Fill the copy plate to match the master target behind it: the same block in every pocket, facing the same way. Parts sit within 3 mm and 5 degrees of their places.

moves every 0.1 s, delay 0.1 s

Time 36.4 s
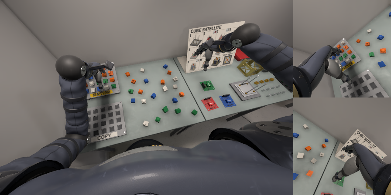C562 R574603357500600500485500599096t515488623i521606624m504606625r487607622l472604602e629566271 L444608330500600500515500401096t515512623i521394624m504394625r487393622l472396602e425622262

hold
L500503497500499499500e496501496
L501509492500497498500e490502489
L502519483499494495500e483506476
L503530472498490491500e487512459
L504540463498486488500e500518441
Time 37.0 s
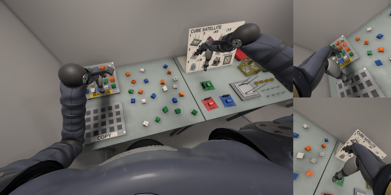C562 R574603357500600500485500599096t515488623i521606624m504606625r487607622l472604602e629566271 L445616323508600499525497403096t515512623i521394624m504394625r487393622l472396602e420625251

L505546457498484487500
L505546457498484487500
L505542461498485488500
L504533470498489491500
L502521481498493494500
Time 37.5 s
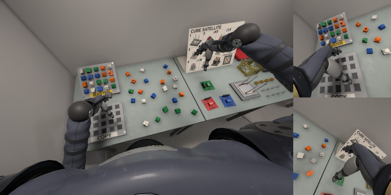C562 R574603357500600500485500599096t515488623i521606624m504606625r487607622l472604602e629566272 L449639302530595500548485413096t515512623i521394624m504394625r487393622l472396602e426630213

L500511491499496497500
L500504497
hold
hold
B500500501
B497500508
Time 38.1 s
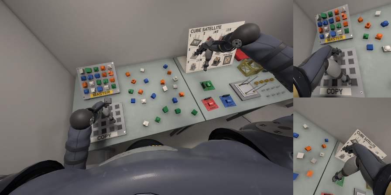C562 R574603357500600500485500599096t515488623i521606624m504606625r487607622l472604602e629566272 L449641299533595500550483415096t515512623i521394624m504394625r487393622l472396602e427629209

B493500520
R499499499 B489500533
L499500498 B486499545
R498499499 B482499555
B479499563
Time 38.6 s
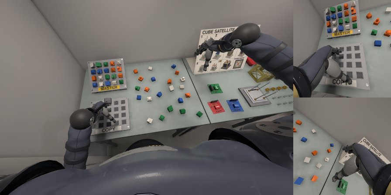C562 R574603357500600500485500599096t515488623i521606624m504606625r487607622l472604602e629566271 L449642299533595500550483415096t515512623i521394624m504394625r487393622l472396602e427629208

R499500500 B478499568
B477498573
B475498575
B475498573
L500499499 B477498569
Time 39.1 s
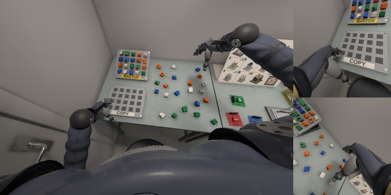C562 R573603357500600500485500599096t515488623i521606624m504606625r487607622l472604602e629567272 L449642299533594500550483415096t515512623i521394624m504394625r487393622l472396602e427629208

B479499564
B481499556
R501500501 B485499547
R501500500 B488499536
R501500500 B492499523
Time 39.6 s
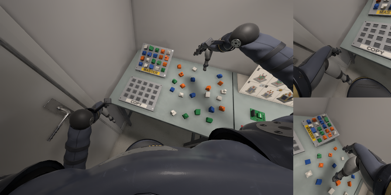C562 R574603357500600500485500599096t515488623i521606624m504606625r487607622l472604602e629567272 L449641299533594500550483415096t515512623i521394624m504394625r487393622l472396602e427629208

L501500501 B497500511
R502500500
hold
hold
L500500499
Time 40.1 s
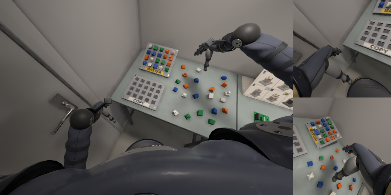C562 R574603357500600500485500599096t515488623i521606624m504606625r487607622l472604602e629566271 L449641299533595500550483415096t515512623i521394624m504394625r487393622l472396602e427629208

hold
hold
hold
hold
Ri501500500r500495501
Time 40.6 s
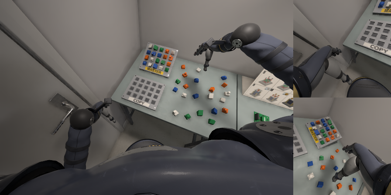C562 R574603357500600500485500599096t515488623i521606624m504606625r487607622l472604602e629566271 L449641299533595500550483415096t515512623i521394624m504394625r487393622l472396602e427629208

Rm501500500r500472499l501485506
Ri502500500m502500500r501440477l505454502
Rr502443452l507438477
Rr505469449l506455454
Rr502494470l504484459
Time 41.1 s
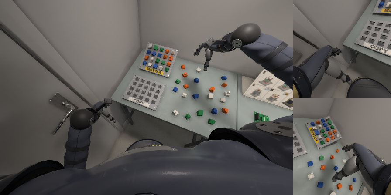C562 R574603357500600500485500599096t515488623i523605624m506606625r490540577l478539581e629566271 L449641299533595500550483415096t515512623i521394624m504394625r487393622l472396602e427629208

Rr500500493
Rr500500498l501500497
R501500500500501501500r500500498l501500498
R504501499499505503500
R509503498497512506500
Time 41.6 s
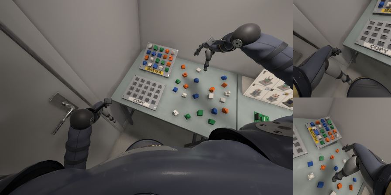C562 R575603357498600500488500599096t515488623i523606624m506606625r490540567l479539561e630565271 L449641299533595500550483415096t515512623i521394624m504394625r487393622l472396602e427629208

R515505496495520510500
R520506495493527514500
R523506495493534518500
R524506495493538520500
R524504495493539521500
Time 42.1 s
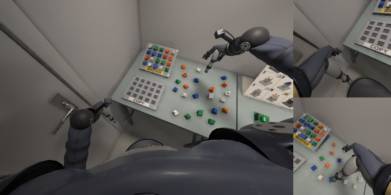C562 R584606354468595498539516591096t515488623i523606624m506606625r490540567l479539560e633556264 L449641299533595500550483415096t515512623i521394624m504394625r487393622l472396602e427629208

R523501495493539523500
R522500496494540523500
R521499496495540523500
R519498497495540524500
R518497497495540525500
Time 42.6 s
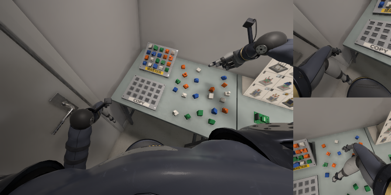C562 R595605353437573527576551540096t515488623i523606624m506606625r490540567l479539560e634538256 L449641299533595500550483415096t515512623i521394624m504394625r487393622l472396602e427629209

R517496497496539526500
R517496498496539526500
R516496498496538527500
R515496498497538528500
R514495498497538528500
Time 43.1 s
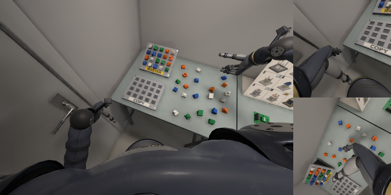C562 R604602353444543570548586486096t515488623i523606624m506606625r490540567l479539560e633529250 L449641299533595500550483415096t515512623i521394624m504394625r487393622l472396602e427629208

R513495498496537528500
R513496498497536529500
R513497498498535530500
R512497498498535531500
R513497499498534531500
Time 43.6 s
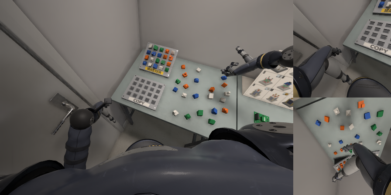C562 R613599353484526595477593471096t515488623i523606624m506606625r490540567l479539560e632525246 L449641299533595500550483415096t515512623i521394624m504394625r487393622l472396602e427629208

R512498499498534531500
R512499498498534532500
R512500498499533533500
R512502498499533533500
R512504497499533532500
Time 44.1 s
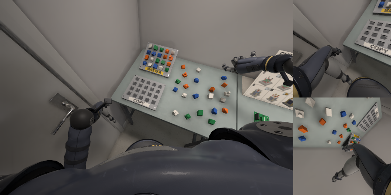C562 R622599352529533590419558506096t515488623i523606624m506606625r490540567l479539560e633526242 L449641299533595500550483415096t515512623i521394624m504394625r487393622l472396602e427629209

R512505496499533532500
R511506496500533533500
R510509495500533533500
R510512494499533532500
R509515493498533532500
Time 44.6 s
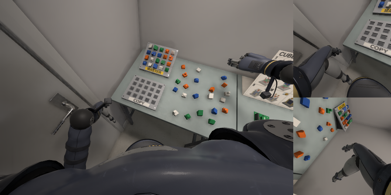C562 R629605348550560562421504561096t515488623i523606624m506606625r490540567l479539560e634531238 L449641299533595500550483415096t515512623i521394624m504394625r487393622l472396602e427629209

R508518491498534531500
R506521488497534531500e501507502
R503524486496535531500e501505504
R499527484494535530500e502507504
R494530481493535529500e502507506
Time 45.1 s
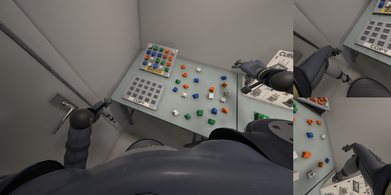C562 R631618340534590527483477596096t515488623i523606624m506606625r490540567l479539560e635536238 L449641299533595500550483415096t515512623i521394624m504394625r487393622l472396602e427629209

R490532478491534527500e501506509
R487530477489531523500
R486524480490525518500
R489516486493517512500
R492509491495509507500
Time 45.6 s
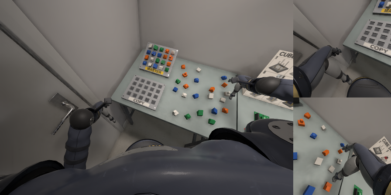C562 R623633328503600502539497592096t515488623i523606624m506606625r490540567l479539560e635539243 L449641299533595500550483415096t515512623i521394624m504394625r487393622l472396602e427629209

hold
hold
R500500500500500500500
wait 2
R503503500500501500500t500506501i500490501m500493500
R507508500500502500500t500512501i500485501m500488500
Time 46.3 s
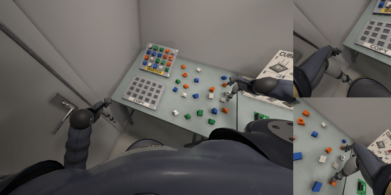C562 R622634327500600500542500591096t515488623i523605624m506606625r490540567l479539560e635539243 L449641299533595500550483415096t515512623i521394624m504394625r487393622l472396602e427629209

R514517499500504500500t500512501i500487500m500488500
R519526499500506500500t500513500i501489500m500488500
R516528499500505500500t500512500i501488500m500488500
R510524499500504500500t500513500i500488500m500488500
R504519500t500512500i500490500m500488500
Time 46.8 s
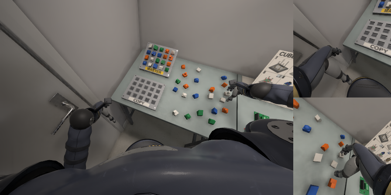C562 R630645326500600500550500587061t515508624i524582625m506585625r490540567l479539560e636544248 L449641299533595500550483415096t515512623i521394624m504394625r487393622l472396602e427629209

R500514500t500510500i500495500m500494500
R500507500t500503500i500497500m500495500
R500502500t500502500m501497500
Ri500498500r500500499l500500499
Rt500508499i499495499m500496499r500500498l500500498
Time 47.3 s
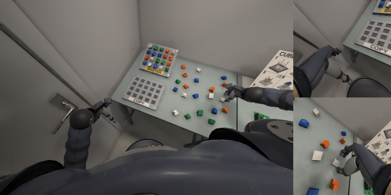C562 R630651326500600500551500586041t515518624i524574625m506575625r490540566l479539560e636546251 L449641299533595500550483415096t515512623i521394624m504394625r487393622l472396602e427629209

R500500500t500503500i500499500m500498500r500500499l500500499
R500506500t500499500i500502500m499500500r500500501
R499513500500501500500m500501500l500500501
R499517500t500498500m500501500
R500517500t500504500i500496500m500496500
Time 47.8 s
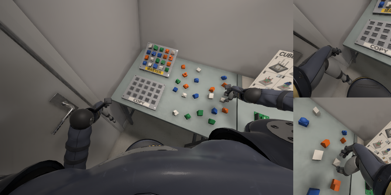C562 R630654327500600500551500586039t515520624i524574625m506573625r490540566l479539559e635548253 L449641299533595500550483415096t515512623i521394624m504394625r487393622l472396602e427629209

R500512500t500505500i500490500m500490500
R500508499t500505500i500493500m500495500
R500504499t500504500i500495500m500495500
Rt500501500
Rt500505499i500497499m500497499r500500499l500500499
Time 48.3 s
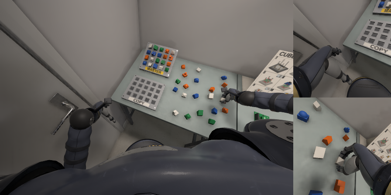C562 R630659326500600500551500586026t515525624i524566625m506566625r490540566l479539560e635550256 L449641299533595500550483415096t515512623i521394624m504394625r487393622l472396602e427629209

Rt501511497i499495498m500495498r500500497l501500498
R500499500t502517495i499493498m500493497l501500497
R500494500r500500497
R500488500i499491498m500492497r500500497l501500497
R500481500t501515496r500500497
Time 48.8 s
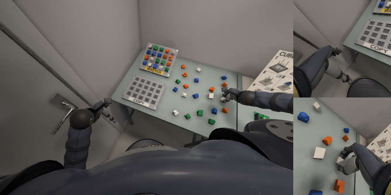C562 R630657326500600500551500586023t516527624i524565625m507565625r491540562l479539556e635549254 L449641299533595500550483415096t515512623i521394624m504394625r487393622l472396602e427629209

R499476500r500500497l500500498
R493475502500497500500m499492497r500500497l500500498
R485478504500493500500
R473484507500487500500r499501498l500501498
R460490510500481500500
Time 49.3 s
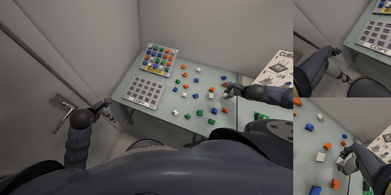C562 R625646328500600500545500589023t515527624i524565625m506565625r491540559l479539553e636544250 L449641299533595500550483415096t515512623i521394624m504394625r487393622l472396602e427629209

R449494513500476500500
R443497515500473500500r500501499l500501499
R441498516500472500500
R440499516500472501500
R440499516500472501500r500501499l500501499
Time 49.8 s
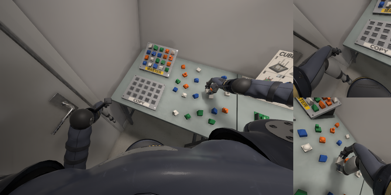C562 R593643337500600500493500600023t515527624i524565625m506565625r490541557l478541551e635551258 L449641299533595500550483415096t515512623i521394624m504394625r487393622l472396602e427629209

R441500515500472500500
R441500515500472500500e489520533
R440499516500472500500r500502499
R440499517501472500500
R441501515500472500500
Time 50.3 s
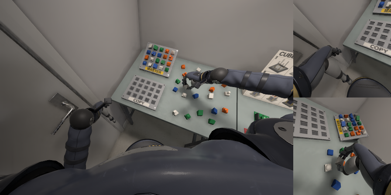C562 R560643346500600500443500582023t515527624i524565625m506565625r490543556l478542551e628562277 L449641299533595500550483415096t515512623i521394624m504394625r487393622l472396602e427629209

R441500515500471500500
R442500515500472500500
R447501514500475501500
R454502511501478501500
R468505508501484500500
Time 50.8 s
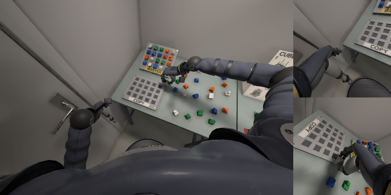C562 R532644354500600499413500549023t515527624i524565625m506565625r490543556l478542551e615569295 L449641299533595500550483415096t515512623i521394624m504394625r487393622l472396602e427629208

R481508505500491500500
R492513502500496500500
R499517500
R501517499
R500514500e497503501
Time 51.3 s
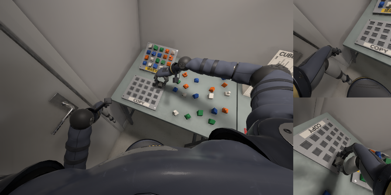C562 R525651356501600499407501537023t515527624i524565625m506565625r490543556l478542551e606574302 L449641299533595500550483415096t515512623i521394624m504394625r487393622l472396602e427629209

R500510500
R500505500
hold
hold
hold
R500502500500501501500
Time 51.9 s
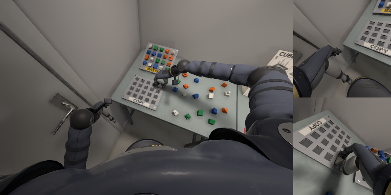C562 R525654356500600500407500537023t515527624i524565625m506565625r490543556l478542551e605576303 L449641299533595500550483415096t515512623i521394624m504394625r487393622l472396602e427629209

R500505501500502502500
R500506501500501502500
R500505501
R500505500
R500505499t500511497i499493498m500494498
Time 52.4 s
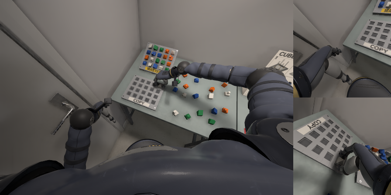C562 R525657356498600500408498539023t515527624i524565625m506565625r490543556l478542551e604578302 L449641299533595500550483415096t515512623i521394624m504394625r487393622l472396602e427629208

R499503500t500504499i500498499m500498499
Rt500499500i500501500m500501500
Rt500498500i500503500m500502500
Rt500497500i500504500m500504500
hold
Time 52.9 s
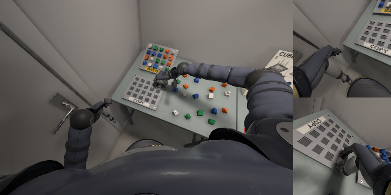C562 R525658356498600500408498539027t515524624i524567625m506566625r490543556l478542551e604578302 L449641299533595500550483415096t515512623i521394624m504394625r487393622l472396602e427629209

hold
R500495500
R500488500
R500479500i500501500m500502500r500498504l500499503
R501475499t500498500i500504500m500504500
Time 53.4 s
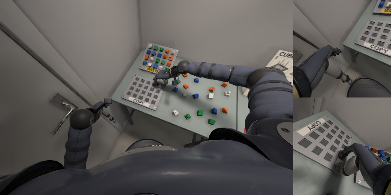C562 R525653356498600500408498539032t515523624i524570625m506570625r490543557l478541551e605576302 L449641299533595500550483415096t515512623i521394624m504394625r487393622l472396602e427629208

R506476497500497500500m500504500r500498507l501498506
R514481494500494500500t500498500r500500504l500499503
R527487488500489500500r500500504
R539493482499483500500l500500502
R550497477499479500500r500500502
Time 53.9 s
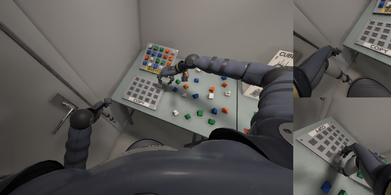C562 R536644351498600500403499523038t515520624i524573625m506574625r490541564l478540557e614571295 L449641299533594500550483415096t515512623i521394624m504394625r487393622l472396602e427629208

R556499474500476499500e523490475
R559499473500474499500r500499501l501500502e521488476
R559499473499474500500e518489477
R559500473499475500500r500499501e515490479
R559501473499475500500
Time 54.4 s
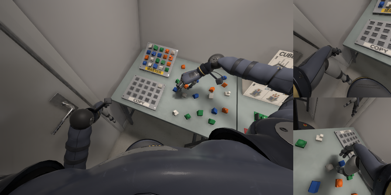C562 R567643336499600500403499476038t515520624i524573625m506574625r490540566l479539559e625565282 L449641299533594500550483415096t515512623i521394624m504394625r487393622l472396602e427629209

R560501473499475499500
R560501473500474499500
R559501473500474499500
R559501473499475499500
R560502473499475499500
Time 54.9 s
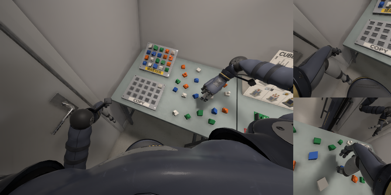C562 R599643320499600500425500434038t515520624i524573625m506574625r490540566l479539560e630560272 L449641299533595500550483415096t515512623i521394624m504394625r487393622l472396602e427629209

R559503474500475499500
R554504476500477499500
R546505479499480499500
R533510485499486499500
R520514491500492499500
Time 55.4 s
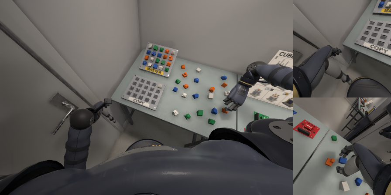C562 R624645309499600500453500411038t515520624i524573625m506574625r490540566l479539560e632557267 L449641299533595500550483415096t515512623i521394624m504394625r487393622l472396602e427629209

R509514496500496499500
R503511498
hold
R500501500
hold
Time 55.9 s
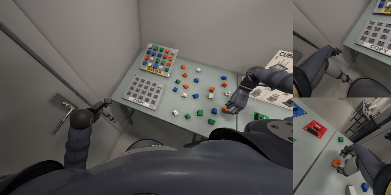C562 R628650307500600500458500409038t515520624i524573625m506574625r490540566l479539560e632559267 L449641299533595500550483415096t515512623i521394624m504394625r487393622l472396602e427629209

hold
R499508501
R498515501
R499517500
R500516500t500503500i500497500m500496500
R499512500t500507500i500493500m500493500
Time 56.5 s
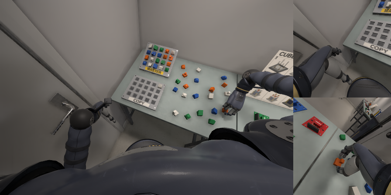C562 R627657307500600500458500409037t515521624i524573625m506573625r490540566l479539560e630562270 L449641299533595500550483415096t515512623i521394624m504394625r487393622l472396602e427629208

R500508499t500504500i500499500m500499500r500500499
Rt500501500i500498500m500498500r499500500
Rt500502500i500496500m500495500
R499500500i500496500m500495500
Rt500503500i500496500m500496500
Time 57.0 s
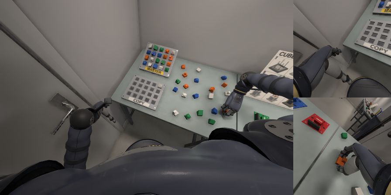C562 R627660307500600500458500409026t515525624i524567625m506566625r490540566l479539560e630564271 L449641299533595500550483415096t515512623i521394624m504394625r487393622l472396602e427629209

R500499500t500504499i499499499m500499499
R500495500t501510498i499496499m500496498r500501498l500500498
R500489500t502517496i499493498m500493497r500500497
R500481500t501515496l501500497
R499475500t501516496i499492498m499492497r500500497
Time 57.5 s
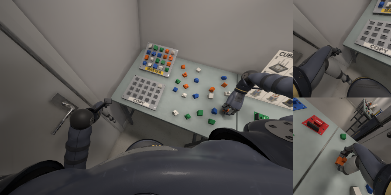C562 R627655307500600500458500409023t515527624i524566625m507566625r490540563l479540557e631561269 L449641299533595500550483415096t515512623i521394624m504394625r487393622l472396602e427629208

R493475502500502500500i499491498r500500497l501501498
R485478505500506500500l500500498
R472484510500512500500r500500497l500500498
R459489514500517500500
R448494518500521500500i499492498r500501497l500501498e497502510
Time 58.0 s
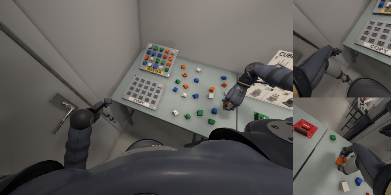C562 R615644311501600501444501417023t515527624i524566625m506565625r490540559l479540554e632558267 L449641299533595500550483415096t515512623i521394624m504394625r487393622l472396602e427629209

R442497519500523501500
R439498520500525501500
R439499520500525501500r500501499l500501498
R439499521500525501500
R439499521500525500500
